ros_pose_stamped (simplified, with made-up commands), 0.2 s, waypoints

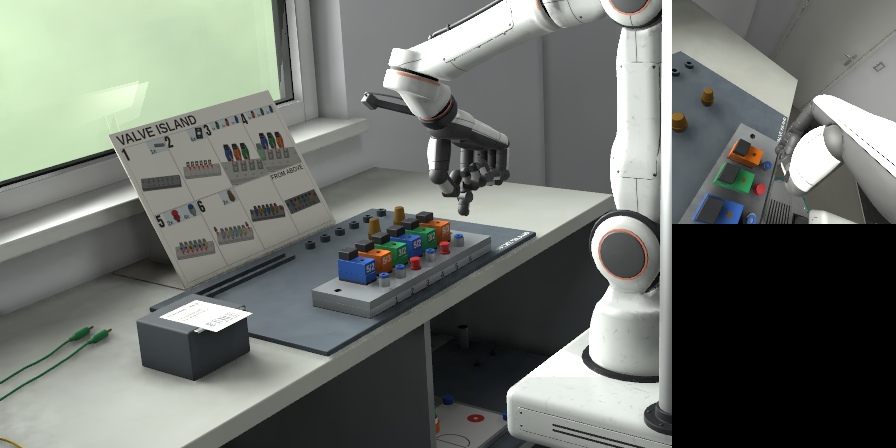R 452 -151 103, -1 -1 -100, -9 -100 1, 0, tips 30 62 114, 24 68 177, 8 62 106, -14 57 94, -31 55 85. Base. Camera -564 1422 656, 61 -74 -29, -78 -62 -8
pose: {position: {x: 0.4521, y: -0.1515, z: 0.1030}, orientation: {x: 0.999, y: -0.045, z: -0.004, w: 0.006}}
gripper: {position: 0.0000}
thumb: {thumb_x: 0.0303, thumb_y: 0.0622, thumb_z: 0.1141}
index: {index_x: 0.0244, index_y: 0.0678, index_z: 0.1766}
middle: {middle_x: 0.0085, middle_y: 0.0618, middle_z: 0.1059}
ring: {ring_x: -0.0144, ring_y: 0.0566, ring_z: 0.0936}
little: {little_x: -0.0312, little_y: 0.0552, little_z: 0.0846}
base: {forward: 0.0000, left: 0.0000, turn_left: 0.000}

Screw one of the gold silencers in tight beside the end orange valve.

pose: {position: {x: 0.4524, y: -0.1550, z: 0.1079}, orientation: {x: 0.999, y: -0.045, z: -0.004, w: 0.008}}
thumb: {thumb_x: 0.0302, thumb_y: 0.0622, thumb_z: 0.1141}
index: {index_x: 0.0240, index_y: 0.0685, index_z: 0.1770}
middle: {middle_x: 0.0084, middle_y: 0.0614, middle_z: 0.1064}
ring: {ring_x: -0.0144, ring_y: 0.0566, ring_z: 0.0935}
little: {little_x: -0.0314, little_y: 0.0552, little_z: 0.0854}
base: {forward: -0.0001, left: -0.0002, turn_left: 0.000}
